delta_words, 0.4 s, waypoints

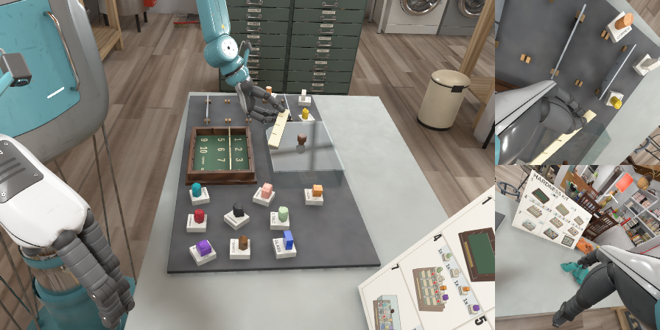R -151 290 207, 0 100 0, 86 0 -52, 96, tips 15 -12 123, 21 106 124, 4 106 125. L 99 514 897, 93 27 -25, 26 -96 -7, 0, tips 15 -39 124, 21 -54 125, 4 -54 125. Base. Camera 584, 2 62 79, 100 -2 0

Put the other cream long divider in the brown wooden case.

L up 26 open 1t501494498i500504499m500503499 B500500500
